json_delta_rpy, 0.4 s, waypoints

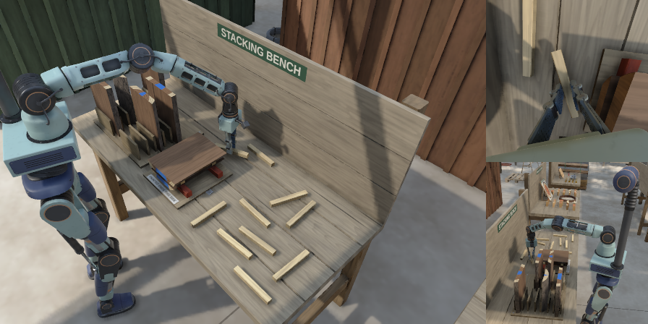R 685 -73 39, 1 0 -100, -77 -64 0, 19. Base. Camera 191 -1221 1144, 31 65 -69, 90 -43 1

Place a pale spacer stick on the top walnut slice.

{"arm": {"position": {"x": 17.5, "y": 6.5, "z": 51.0}, "rotation": {"roll": 0.0, "pitch": -0.1, "yaw": 27.3}, "grip": 0.01}, "base": {"forward": -0.2, "left": 0.1, "turn_left": 0.0}}
